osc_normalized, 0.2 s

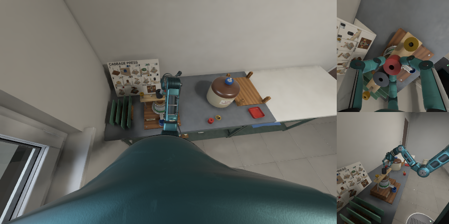R 603 -59 262, 29 2 -96, -95 -10 -29, 37, tips 0 -28 152, 23 13 152, -22 13 152. Base. Camera 97 -8 858, 49 -6 -87, -11 -99 0

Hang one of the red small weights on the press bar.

[-0.002, 0.000, -0.028, 0.000, 0.000, 0.000, 0.69, 0.000, 0.000, 0.000, 0.000, 0.000, 0.000, 0.000, 0.000, 0.000, 0.000, 0.000, 0.000]
